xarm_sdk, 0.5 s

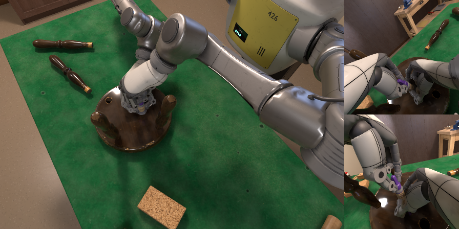R 571 16 41, 13 76 -64, 98 -17 0, 7, tips 17 35 122, 19 67 124, 7 48 68, -11 46 60. L 571 13 98, 0 0 -100, -99 17 0, 2, tips 17 -38 133, 17 -65 135, 7 -47 76, -11 -43 67. Camera 698 327 640, -29 -37 -88, -83 56 4
right.set_servo_cartesian([571.3, 15.7, 41.3, 179.9, -50.4, 80.1])
right.set_gripper_position(55)
right.move_thumb(17.1, 34.7, 122.1)
right.move_index(18.6, 67.1, 124.0)
right.move_middle(7.0, 48.3, 68.0)
right.move_ring(-10.8, 46.5, 60.3)
left.set_servo_cartesian([570.8, 12.5, 97.9, 179.8, 0.2, -99.9])
left.set_gripper_position(17)
left.move_thumb(16.6, -38.0, 133.1)
left.move_index(16.8, -65.5, 134.7)
left.move_middle(6.5, -47.1, 75.7)
left.move_ring(-10.6, -43.3, 67.1)

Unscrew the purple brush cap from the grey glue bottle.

right.set_servo_cartesian([572.3, 16.3, 32.5, 179.9, -50.1, 80.1])
right.set_gripper_position(0)
right.move_thumb(21.1, 66.8, 106.3)
right.move_index(24.9, 35.6, 103.1)
right.move_middle(7.0, 48.3, 68.4)
right.move_ring(-10.8, 46.4, 60.5)
left.set_servo_cartesian([571.7, 12.6, 96.9, 179.7, 0.2, -100.0])
left.set_gripper_position(0)
left.move_thumb(19.9, -72.8, 115.8)
left.move_index(23.8, -29.6, 115.6)
left.move_middle(6.6, -47.2, 70.1)
left.move_ring(-10.5, -44.3, 63.1)
